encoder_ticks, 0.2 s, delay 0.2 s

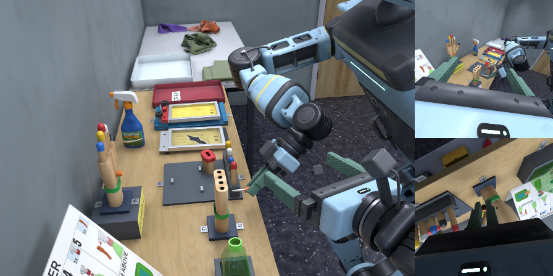R joints 111 7 -101 120 -152 94 -59, 447 69 83, 69 20 -70, -1 96 26, 11. L joints 37 40 35 125 -61 78 -40, 414 308 305, 40 -91 -8, -91 -40 -6, 110. Torso joints 292. Base. Camera 574 744 636, -4 -86 -51, -100 7 -5
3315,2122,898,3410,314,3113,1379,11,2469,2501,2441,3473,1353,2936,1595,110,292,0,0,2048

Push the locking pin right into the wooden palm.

3315,2079,907,3352,325,3098,1364,0,2469,2501,2441,3473,1353,2936,1595,110,292,0,0,2048
